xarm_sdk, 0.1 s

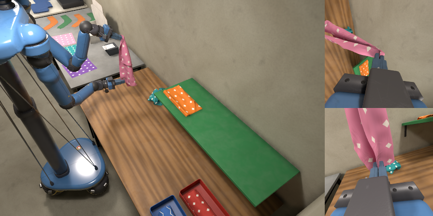R 562 -16 222, 98 -17 -5, -17 -98 -3, 6. L 571 -34 596, 87 -7 -49, 48 -13 87, 2. Base. Camera 82 -1344 1348, 38 59 -72, 85 -52 2
right.set_servo_cartesian([562.1, -15.7, 221.6, -147.9, -86.8, -41.9])
right.set_gripper_position(51)
left.set_servo_cartesian([570.7, -33.5, 595.7, 119.3, -4.6, 82.8])
left.set_gripper_position(17)
base.move(0.0, 0.0, 0.0)

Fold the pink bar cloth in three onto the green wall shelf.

right.set_servo_cartesian([561.3, -20.9, 224.3, -177.4, -87.0, -11.5])
right.set_gripper_position(4)
left.set_servo_cartesian([571.0, -30.5, 594.3, 119.2, -3.6, 83.3])
left.set_gripper_position(3)
